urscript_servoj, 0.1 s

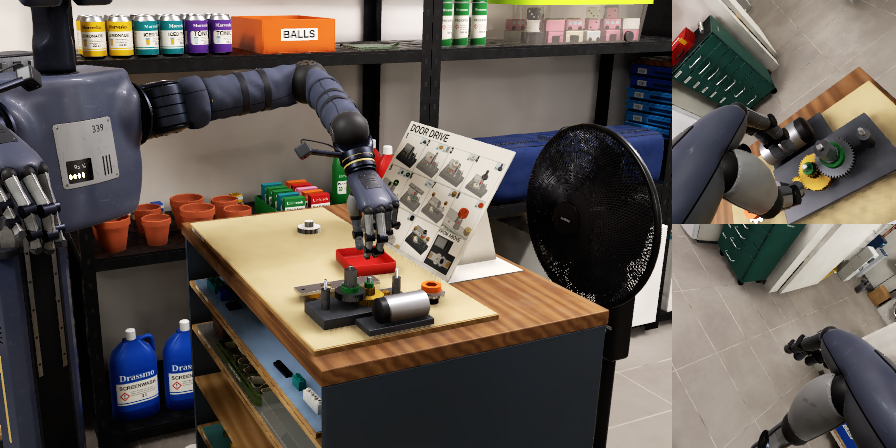R joints 3 113 14 121 96 -61 39, 455 -354 306, 0 0 -100, 100 0 0, 96, tips 15 -12 123, 21 106 124, 4 106 125, -13 107 122, -28 104 102. L joints 107 65 -114 108 84 -44 16, 546 261 135, 0 0 -100, -86 51 1, 32, tips 15 -23 124, 24 -70 125, 7 -70 125, -10 -40 66, -21 -39 60. Torso joints 668. Base. Camera 1283 -882 590, -55 78 -29, 82 58 0
servoj([0.0487, 1.9769, 0.2445, 2.1154, 1.6751, -1.0721, 0.6880]) # right
rq_move(0) # right
set_thumb([0.015, -0.012, 0.123]) # right
set_index([0.021, 0.106, 0.124]) # right
set_middle([0.004, 0.106, 0.125]) # right
set_ring([-0.013, 0.107, 0.122]) # right
set_little([-0.028, 0.104, 0.102]) # right
servoj([1.8611, 1.1288, -1.9844, 1.8929, 1.4663, -0.7674, 0.2870]) # left
rq_move(170) # left
set_thumb([0.015, -0.023, 0.124]) # left
set_index([0.024, -0.070, 0.125]) # left
set_middle([0.007, -0.070, 0.125]) # left
set_ring([-0.010, -0.040, 0.066]) # left
set_little([-0.021, -0.039, 0.060]) # left
set_torso([0.668])
set_base([0.000, 0.000, 0.0000])

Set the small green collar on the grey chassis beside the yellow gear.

servoj([0.0494, 1.9784, 0.2461, 2.1169, 1.6768, -1.0729, 0.6897]) # right
servoj([1.8210, 1.0939, -1.9917, 1.8556, 1.4391, -0.7241, 0.3000]) # left
rq_move(186) # left
set_thumb([0.015, -0.028, 0.124]) # left
set_index([0.024, -0.067, 0.125]) # left
set_middle([0.007, -0.068, 0.125]) # left
set_ring([-0.010, -0.040, 0.065]) # left
set_little([-0.021, -0.039, 0.059]) # left
set_base([0.000, 0.000, -0.0002])
